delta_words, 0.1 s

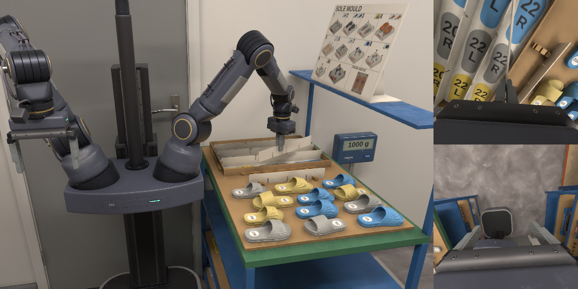R -389 336 736, 0 100 0, -98 0 -18, 110. L 254 528 1318, 0 100 -1, 60 0 -80, 2. Base. Camera 642, 0 36 93, 100 0 0

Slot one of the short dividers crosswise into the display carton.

R right 0 L right 17 away 41 ccw 25 open 1 B500500500
